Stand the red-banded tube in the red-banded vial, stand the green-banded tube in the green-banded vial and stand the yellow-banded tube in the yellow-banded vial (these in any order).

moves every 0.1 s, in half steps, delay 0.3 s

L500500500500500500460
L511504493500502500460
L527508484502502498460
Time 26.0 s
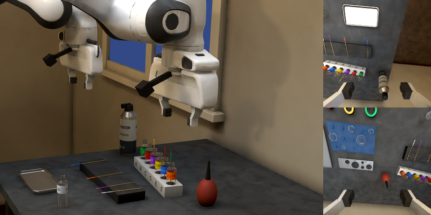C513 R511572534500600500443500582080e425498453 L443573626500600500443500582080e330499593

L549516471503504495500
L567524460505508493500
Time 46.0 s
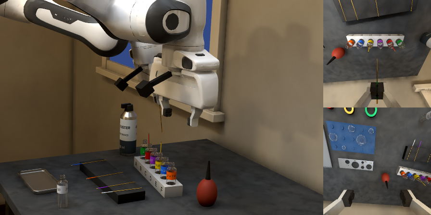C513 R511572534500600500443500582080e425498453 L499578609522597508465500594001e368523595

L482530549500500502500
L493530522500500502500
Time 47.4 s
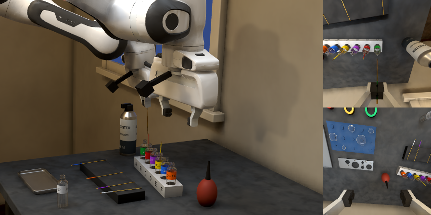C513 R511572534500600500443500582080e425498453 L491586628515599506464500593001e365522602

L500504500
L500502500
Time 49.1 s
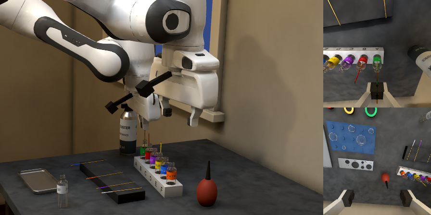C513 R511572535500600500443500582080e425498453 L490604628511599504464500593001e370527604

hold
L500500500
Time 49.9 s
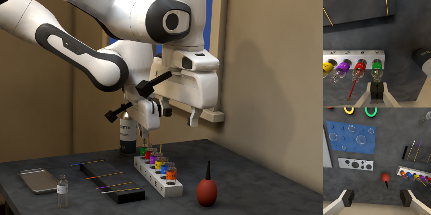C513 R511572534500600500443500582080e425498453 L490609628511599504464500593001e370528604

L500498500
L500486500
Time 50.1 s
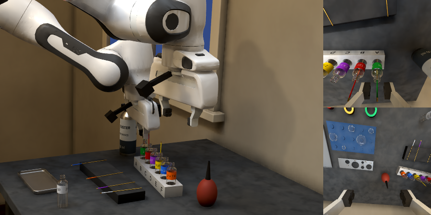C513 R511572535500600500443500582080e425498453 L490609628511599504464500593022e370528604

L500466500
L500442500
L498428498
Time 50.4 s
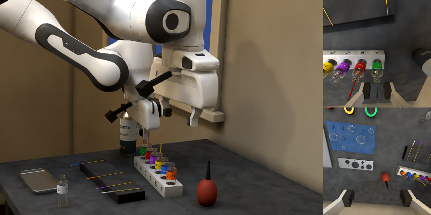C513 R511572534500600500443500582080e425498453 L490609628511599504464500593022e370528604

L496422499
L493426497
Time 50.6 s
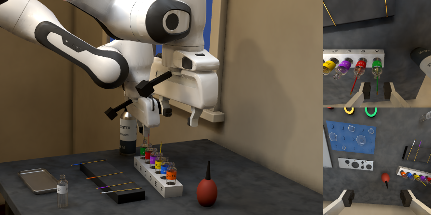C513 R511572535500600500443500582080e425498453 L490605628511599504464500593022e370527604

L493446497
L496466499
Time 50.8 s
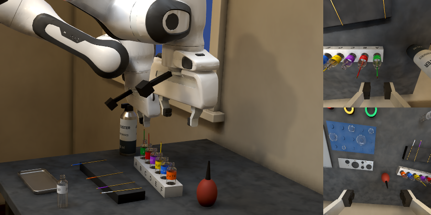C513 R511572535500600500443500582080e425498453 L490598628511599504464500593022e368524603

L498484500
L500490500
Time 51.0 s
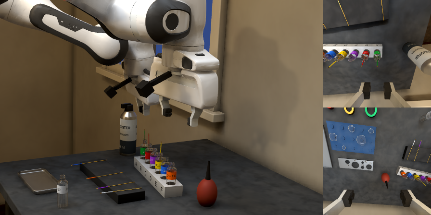C513 R511572534500600500443500582080e425498453 L489589628512599504464500593022e366522603

hold
hold
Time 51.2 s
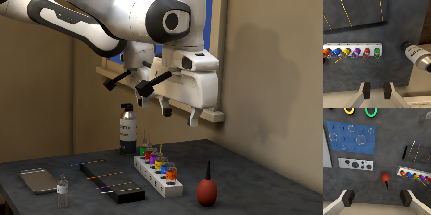C513 R511572534500600500443500582080e425498453 L488585628511599504464500593022e365521602

hold
hold
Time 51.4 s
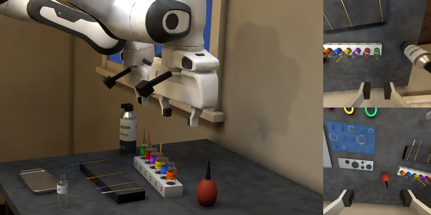C513 R511572534500600500443500582080e425498453 L488584628511599504464500593022e365521602

hold
hold
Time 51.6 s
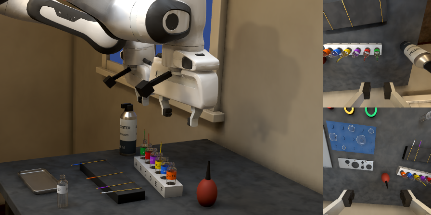C513 R511572535500600500443500582080e425498453 L488584628511599504464500593022e365521602

hold
hold
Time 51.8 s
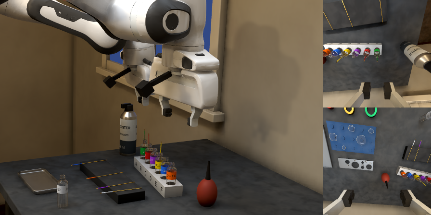C513 R511572534500600500443500582080e425498453 L488584628511599504464500593022e365521602

hold
hold
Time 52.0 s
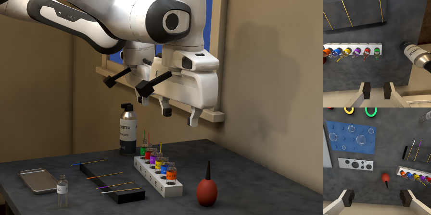C513 R511572534500600500443500582080e425498453 L488584628511599504464500593022e365521602

hold
hold
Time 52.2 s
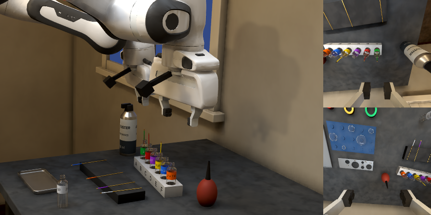C513 R511572534500600500443500582080e425498453 L488584628511599504464500593022e365521602

done
